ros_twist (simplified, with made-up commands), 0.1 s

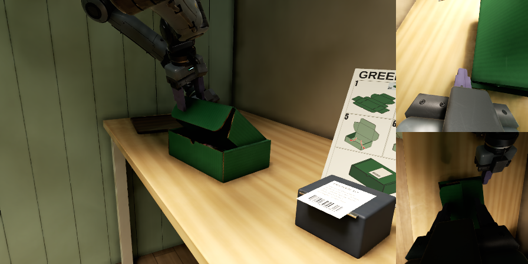R 370 12 175, 31 30 -90, 92 15 37, 58. L 510 84 67, 29 -60 -74, -96 -15 -26, 0. Base. Camera -12 -736 322, 46 85 -28, 88 -48 0

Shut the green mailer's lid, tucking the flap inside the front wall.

right_twist: {linear: {x: 0.007, y: -0.003, z: -0.080}, angular: {x: 0.00, y: 0.00, z: 0.00}}
right_gripper: {position: 0.058}
left_twist: {linear: {x: 0.000, y: 0.000, z: 0.000}, angular: {x: 0.00, y: 0.00, z: 0.00}}
left_gripper: {position: 0.000}
cmd_vel: {linear: {x: 0.000, y: 0.000}, angular: {z: 0.00}}
